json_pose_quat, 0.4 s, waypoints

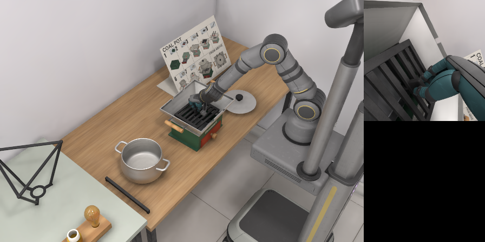R 510 115 150, 2 -25 -97, 100 5 1, 4, tips 14 31 104, 18 47 105, 4 47 106. Base. Camera -277 1124 1396, 46 -52 -72, -76 -65 0
{"arm": {"position": [0.510, 0.115, 0.150], "rotation": [0.093, 0.684, 0.719, -0.082], "gripper": 0.004, "thumb": [0.014, 0.031, 0.104], "index": [0.018, 0.047, 0.105], "middle": [0.004, 0.047, 0.106]}, "base": [0.000, 0.000, 0.000]}

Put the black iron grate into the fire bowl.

{"arm": {"position": [0.508, 0.114, 0.129], "rotation": [0.102, 0.668, 0.733, -0.081], "gripper": 0.000, "thumb": [0.015, 0.059, 0.091], "index": [0.016, 0.029, 0.096], "middle": [0.004, 0.036, 0.101]}}
